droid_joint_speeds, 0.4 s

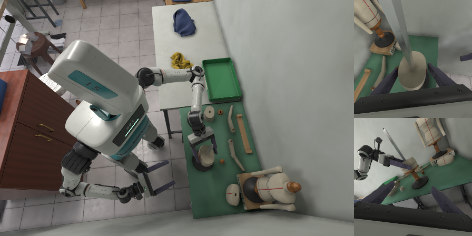R joints -22 31 -9 127 -94 38 -22, 375 -63 919, 52 84 -18, 57 -50 -65, 128. L joints 57 51 -63 123 -129 68 34, 507 119 947, 53 -34 -78, -55 -83 -1, 102. Torso joints 379. Base. Camera 487 -127 1950, -22 33 -92, 85 52 -2

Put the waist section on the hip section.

[0.00, 0.00, 0.00, 0.00, 0.00, 0.00, -0.01, 0.00, 0.13, 0.31, 0.10, 0.29, 0.31, 0.04, -0.02, 0.20, 0.002, 0.000, 0.000, 0.000]
